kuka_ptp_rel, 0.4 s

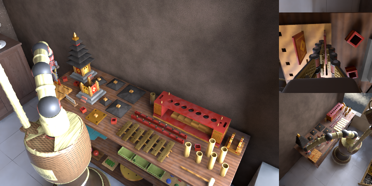R joints -41 56 20 52 0 52 -39, 615 502 86, 0 0 -100, 98 -18 0, 4. Torso joints 244. Base. Camera -657 -854 1422, 68 29 -67, 37 -93 -2

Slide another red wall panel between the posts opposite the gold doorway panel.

PTP_REL {A1 0.29, A2 -3.21, A3 0.01, A4 1.90, A5 0.01, A6 1.27, A7 -0.30}
GRIP(0.0)
